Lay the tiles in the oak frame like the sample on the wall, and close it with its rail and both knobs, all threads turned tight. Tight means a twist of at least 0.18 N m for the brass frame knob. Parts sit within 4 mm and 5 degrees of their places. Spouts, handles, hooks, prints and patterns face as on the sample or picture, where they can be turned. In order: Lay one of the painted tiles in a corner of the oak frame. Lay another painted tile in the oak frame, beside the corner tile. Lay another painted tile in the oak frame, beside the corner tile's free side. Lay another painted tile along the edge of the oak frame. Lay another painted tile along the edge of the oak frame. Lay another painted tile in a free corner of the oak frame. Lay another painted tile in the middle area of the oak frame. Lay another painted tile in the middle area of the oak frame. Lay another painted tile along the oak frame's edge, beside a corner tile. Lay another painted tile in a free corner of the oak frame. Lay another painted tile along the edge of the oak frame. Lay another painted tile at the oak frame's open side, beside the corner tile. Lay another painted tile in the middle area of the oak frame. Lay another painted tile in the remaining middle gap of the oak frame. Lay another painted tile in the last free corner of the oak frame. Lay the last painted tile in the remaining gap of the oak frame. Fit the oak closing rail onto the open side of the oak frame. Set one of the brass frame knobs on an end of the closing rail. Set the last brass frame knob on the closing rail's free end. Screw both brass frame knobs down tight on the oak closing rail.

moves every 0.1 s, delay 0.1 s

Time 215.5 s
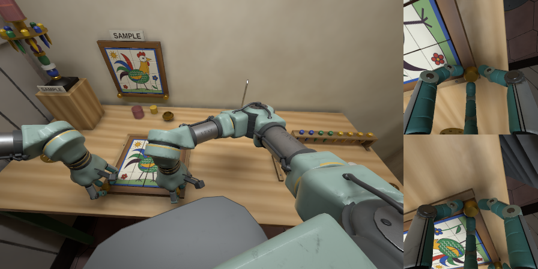C547 R480632310500600500432500427034t500475646i522512646m479513646e543579340 L419632313501600500537500407034t500526647i522488646m479488646e377537268 E479547

R501498499500426500500 L501498499500425500500
R501499499500425500500 L501499499499425500500t500501500i501499500
R501499499500425500500m499500500 L501499499499425500500
R501499499500425500500 L501499500500425500500
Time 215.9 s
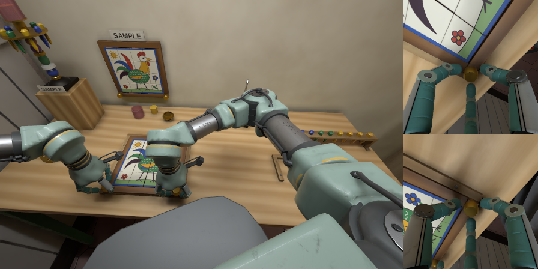C547 R480632310500600500513500401038t500473646i524513647m477514647e541568343 L419632313501600500595499469038t500527647i523487646m477487646e376541267 E479547

R501499499500425500500 L501499499500425500500m500500501
R501499499500425500500 L501498499500425500500
R501498499500425500500 L501498499500425500500
R501498499500425500500 L500498499500425500500
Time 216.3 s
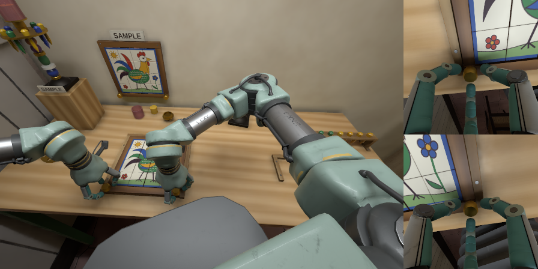C547 R480632310500600500585500447038t500473646i524513647m476514647e539559344 L419632313501600500584499554038t500527647i523486646m476487647e374546265 E479547

R501498500500425500500 L501499499500425500500
R501499500500425500500 L501499499499425500500e498515498
R501499500500425500500 L501499499500425500500
R501499499500425500500 L501499500500424500500
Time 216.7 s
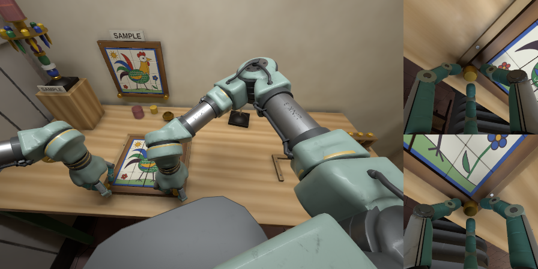C547 R480632310500600500595500533038t500473646i524513647m476514647e536550343 L419632313501600500512500599038t500527647i523486646m476487647e373552264 E479547

R501499499500425500500 L501499499500424500500
R501499499500425500500 L501498499500425500500
R501499500500425500500 L501498499499425500500
R501499499499425500500 L501499499499425500500e500517498
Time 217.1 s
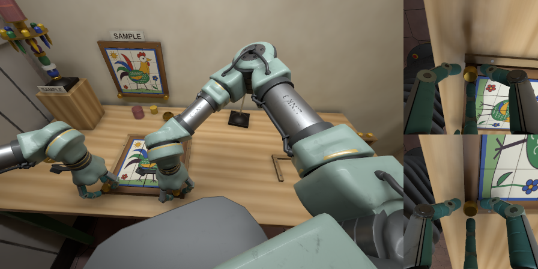C547 R480632310500600501535499594038t500473646i524513647m476514647e533541342 L419632313500600500431500572038t500527647i523486646m476487647e372558262 E479547

R501498499499425500500 L501499500499425500500
R501499499500425500500 L501499500500425500500
R501500499500425500500 L501499500500425500500
R501501499500425500500 L501501499500425500500
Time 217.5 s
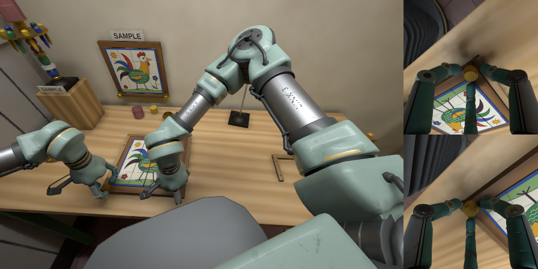C547 R480632310500600500449500586038t500473646i524513647m476514647e529534340 L419632313501600500400501492038t500527647i523486646m476487647e372564261 E479547

R501501500500438500500 L501501499500438500500
R501500500500462500500 L501501499500461500500
hold
hold
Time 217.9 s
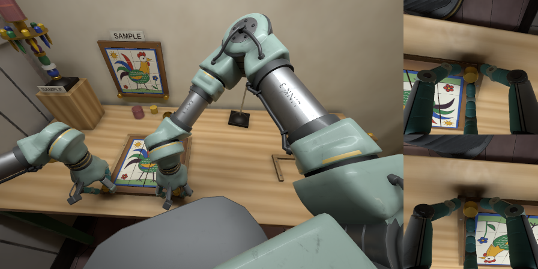C547 R480633310500600500412500547038t500473646i524513647m476514647e527530339 L419633313501600500420501440038t500527647i523486646m477487647e372569260 E479547

hold
hold
R501499499500502500500t500508500i492496500m507496500 L501499499500502500500t500491500i493504500m508505500
R501500499500504500500t500511500i489494500m510494500 L501499499500505500500t500488500i490506500m511506500
R502500499500507500500t500511500i489494500m510494500 L501499499500508500500t500487500i490506500m512507499e501496503
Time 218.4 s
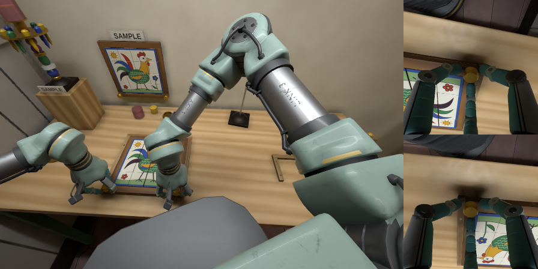C547 R480633310500600500412500548028t500479646i519511647m481511647e527530339 L419633313501600500419501442027t500521647i519489647m481489647e372569260 E479547

R502500500500511500500t500501500i497499499m502499499 L501499500500512500500t500497500i496503500m506503499
R502499500500522500500t500504497i493496495m506497496 L502499500500522500500t500496498i497502498m506503497
R501500500500534500500t500509495i487493492m512493493 L502499500500534501500t500491495i490506494m512506493
R501499500500550500500t500510495i485492492m513492493 L502499500500550501500t500486493i485510491m517509490
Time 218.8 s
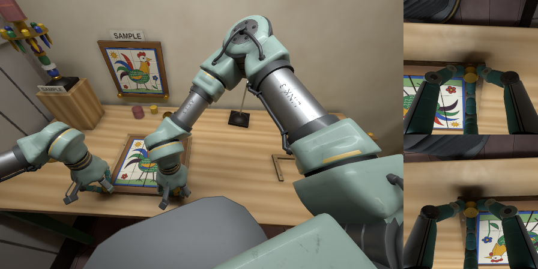C547 R480633310501600500425501566022t500481646i517509646m484510646e528532339 L419633313501600500408501461022t500519647i517490647m484491647e372566261 E479547

R501498500501562500500t500508497i487495494m509494495 L501498499501562500500t500485493i484510491m518510490
R501498499501569501500 L501498499501569500500
R501498499501572501500m509494495 L501498499501571500500
R501499499500572501500t500510496i485494493m511493494 L501498499500572501500i485511491
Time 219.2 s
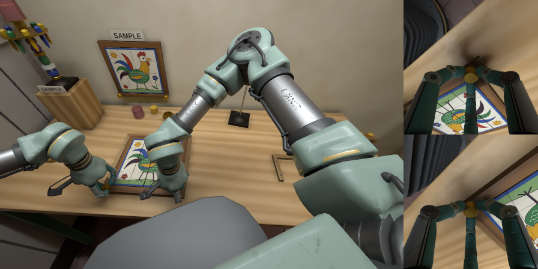C547 R480633310500600500491500600022t500481646i517509646m484509646e531538341 L419633313501600500406501535021t500519647i516490646m484491647e372561262 E479547

R501498500500572500500t500511495i484493492m513492493 L501498500500572500500
R501498500500572500500i483492491m514492492 L501498500500573500500e503481507
R501498500500573500500 L501498500501572500500
R501498499500573500500 L501498499501573500500
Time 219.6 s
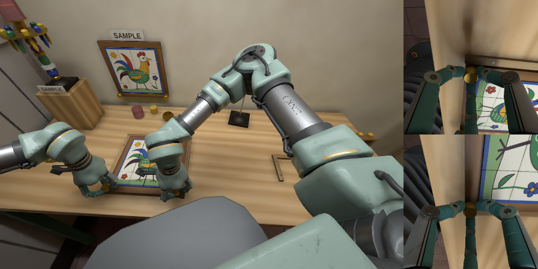C547 R480633310500600500569500572021t500481646i516509646m483509646e535546343 L419633313501600500465500594021t500518647i516490646m484491647e373554263 E479547

R502498500500573500500 L501497499501572500500
R501498499500572500500 L501498500500572501500
R501498499501572500500 L501498500501572501500
R501498499501572500500 L501497500501573501500
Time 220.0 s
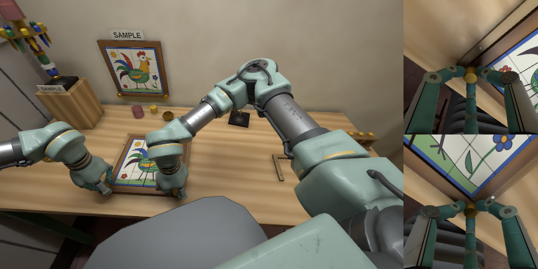C547 R480632310500600500600500496021t500481646i516509646m483509646e538554344 L419632313500600500547500588021t500518647i516490646m484491647e374549265 E479547

R501498499500572500500 L501497500501573500500
R501498499500572500500 L501498500500573500500
R501498500500571500500 L501498500500571500500i486512491m519508490e507484508
R501498500500563500500 L501497500500563500500
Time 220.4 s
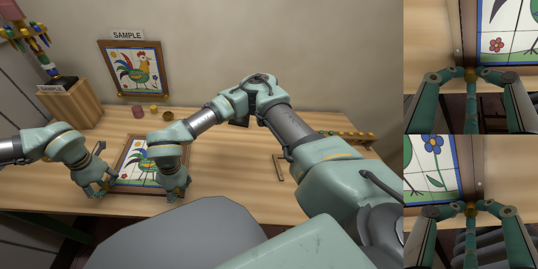C547 R480633310500600500563500422021t500481646i517508646m484510646e541563343 L419633313501600500597500523021t500518647i515489646m483493647e375544266 E479547

R501498500500554500500 L501497499501553500500
R501498499500543500500i482496492m511487493 L502498499501543500500t500486493i488514492m521505490
R501498499500535500500 L501498499501535500500
R501499499500497500500i481500492m509483493 L501499499500497500500i489517491m522502490
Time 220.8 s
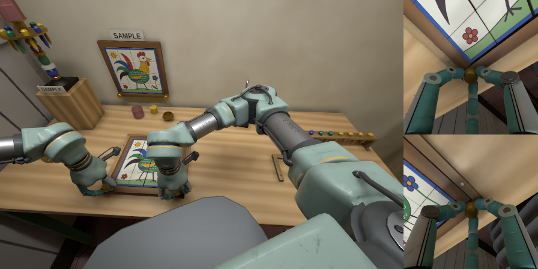C547 R480633310500600500512500401021t500482646i517505646m486514646e542570342 L419633313501600500595499468021t500518646i513487646m482496647e376541267 E479547

L501498500500486500500i490519491m523500490
Ri480501492m508481493 Li491520491m523498490
hold
hold
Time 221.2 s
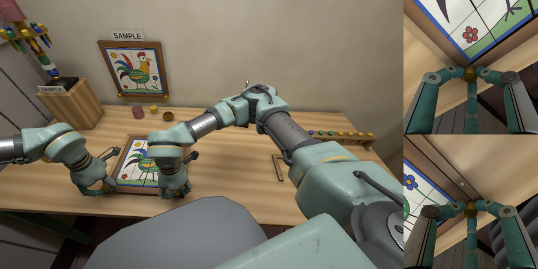C547 R480633310500600500524500403021t500482646i515507646m484511646e542569343 L419633313501600500598499479021t500518646i516488646m484494647e375542267 E479547

R499498500500499501500t500510496i486498494m510487493 L501498502500502501500t500489495i489515492m518501492
R498498500500496501500t500504499i494499498m504494498 L500498503500504501500t500495498i495507497m508501497
R498498500500493501500t500499500i501500500m500501500 L500497503500507501500t500501500i501500500m499500500
R498497500500489500500t500498500i502501500m498501500 L500497503501511500500t500502500i502499500m499499500
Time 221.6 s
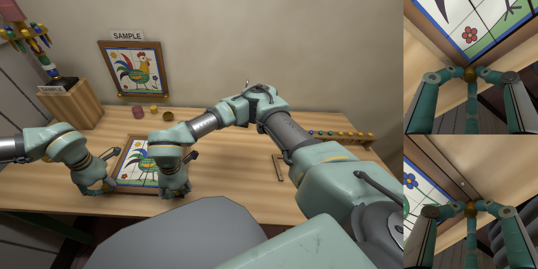C547 R480633310500600500528500404023t500481646i517508647m484512647e542568343 L419633313500600500597500475022t500519647i516488646m482495647e376542268 E479547

R498497500501478500500t500497500i502501500m497501500 L500497502501522500500t500503500i503498500m499497500
R499497499501466500500t500496499i502501499m496501499 L500497501500530500500t500503499i504498500m499497499
R500499499501454500500t500495500i505503499m495502500 L501499499500527500500t500507499i506497500m496494499
R501501499500449500500t500495500i505504499m496501500 L501500499500517500500t500507499i505499500m496493498
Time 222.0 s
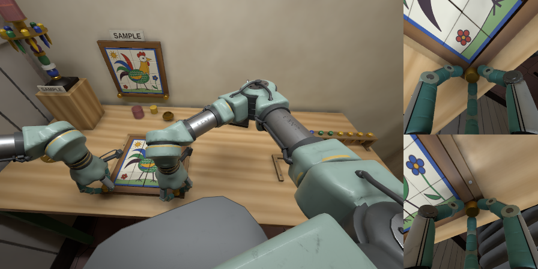C547 R480632310500600500558500419031t500477646i520510646m480514646e540564343 L419632313500600500586500449031t500523646i520486646m479491647e377540268 E479547

R501501499500461500500 Lt500505500m497494499
Ri502502500m498500500 Lt500501500m499497500
R501499499500493500500 Lt500499501m500500501
L501499499i500501500
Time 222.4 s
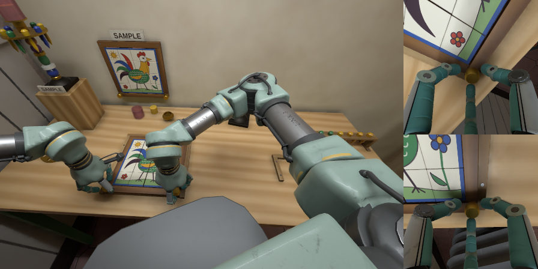C547 R480633310500600500582500443038t500473646i524514646m477514646e539560343 L419633313500600500583500444039t500528646i523486646m476486646e377540268 E479547

Ri499500500
R501499499m500499500
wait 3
R501500499
hold
hold
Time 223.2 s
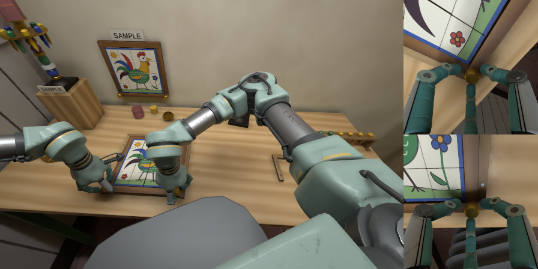C547 R480633310500600500582500443038t500473646i523514646m477513646e539560343 L419633313500600500583500444038t500527647i523487646m476486647e376540268 E479547

hold
R501498499500502500500t500503500i497499500m503498500 L501499498500502500500t500495500i497502500m504502500
R502498498500503500500t500511500i491495500m510494500 L501499497500503500500t500487500i490506500m511506500
R502498498500504500500 L500499497500504500500t500487500m511506500
R502498498500504500500t500511500i491494500m510494500 L500499498500503501500t500494500i490506500m510506500
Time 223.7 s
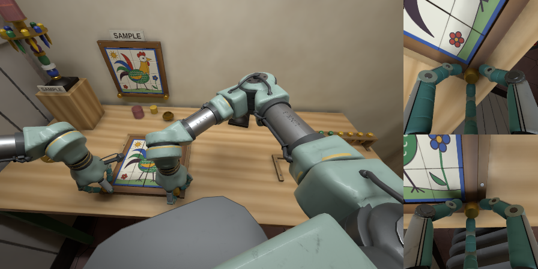C547 R480633310500600500581500442027t500479646i519511646m481511647e539561343 L419633313500600500582500442026t500520647i519489647m481489647e376540268 E479547

R501499499500504500500t500502498i496497497m505498497 L500499499500503501500t500495497i496502497m506504496
R501499499500504500500t500511493i485491490m515491490 L500500499500504501500t500486492i485508490m516510489
R501500499500504500500t500520487i475486482m525486481 L501500499500504500500t500477486i476514482m526515480
R501498500500504500500t500522488i473486482m526485481 L501499499500505500500t500476486i474515481m527515480
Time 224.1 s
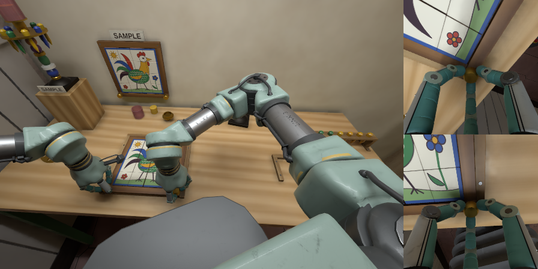C547 R480633309500600500578500438021t500481646i517509646m484509646e539561343 L419633313500600500579500439021t500519647i516491646m484491647e377540268 E479547

R501498500500509500500t500521489 L500498499500509500500i475515482
R501497500500514500500t500520489m524485483 L500498499500515500500t500478487
R501498499500519501500 L500498499500519500500i476516483
R502497500500521500500 L500498499500521500500
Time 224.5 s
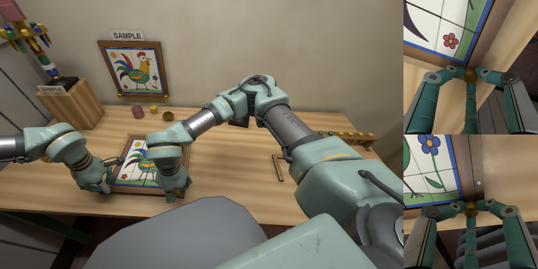C547 R480633309500600500571500430020t500482645i518508645m486510645e540563343 L419633313500600500571500430020t500517646i515489645m483492646e377539268 E479547

R502497500500521500500 L500498499500521501500i477518483m528512482
R502497500500521500500i472490483m521482483 L500498499500521501500
R501498499500521500500 L500498499500521501500t500479488i479520483m529510482
R502497500500520500500i472493484m520479483 L500497499500520500500
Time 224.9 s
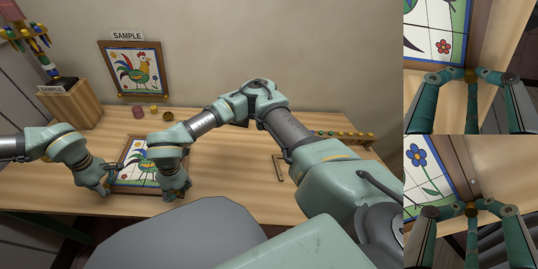C547 R480633309500600500553500415020t500482645i518505645m487512645e541566343 L419633313500600500553500415020t500517646i513488645m482495646e378538269 E479547

R501497499500515500500 L500497499500514500500i480522483m530508481
Ri471495484m519476483 L500497500501508500500
R501497499 Li481524483m530506482
Ri470496484m518475483 L501497500
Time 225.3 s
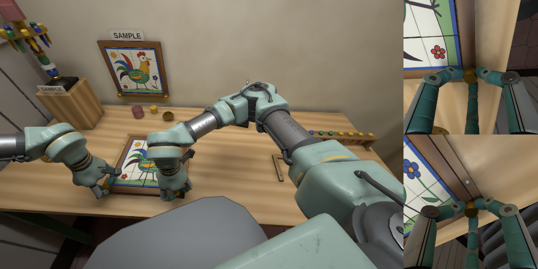C547 R480633309500600500539500408020t500482645i518505645m488513645e541567343 L419633312500600500540500408020t500517646i513487645m483496645e378537268 E479547

Li481525483m530504483
Rt500516492i477494488m517481487 L501497500500502500500
R501497499500499500500t500505498i492499497m505493497 L501497500500506500500i482526482m531503482
R501498499500497500500t500499500i501500500m500501500 L501497500500510500500
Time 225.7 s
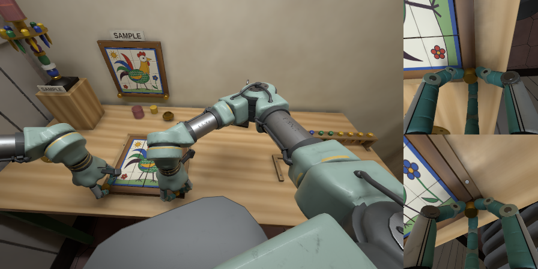C547 R480633309500600500539500408020t500482645i518505645m487513645e541567343 L419633312500600500539500408020t500517646i514487645m483496645e378538268 E479547

R501498499500495500500t500498500i502501500m498501500 L501497500500509501500i482528482m531502483
R500498499500495500500t500497500i502502500m497501500 L502497500500506501500
R500498499500496500500t500496500i503502500m497501500 Lt499478488i483528482m531501483
Rt500491500i506508500m490503500
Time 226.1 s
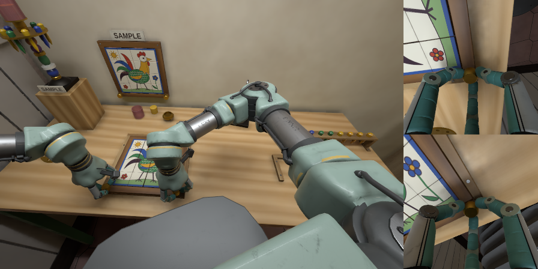C547 R480633309500600500544500410027t500479646i521506646m485514646e541566343 L419633313500600500531500405020t500517646i514488645m483496645e378537269 E479547

Ri506509501m490502501 Lt499478488i483529481m532500483
Rt500494501i504507501m492500501
Ri501503501m495499501
Ri500501500m498499500 Lt499479488i477522480m532500482
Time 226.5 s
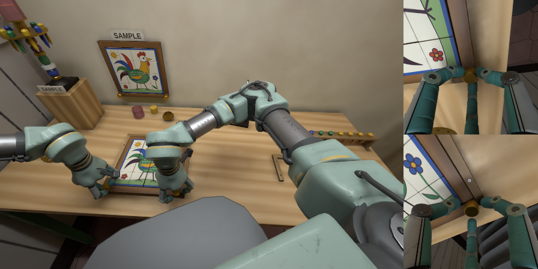C547 R480633309500600500545500411043t500470646i527514646m476516647e541566343 L419633312500600499531499405019t500515645i519501644m484493646e378537269 E479547

Lt499484490i482498494m531507481
R502500501 L504497506t499484491i480492494m528510481
R503500502
Lt500484491m522517482
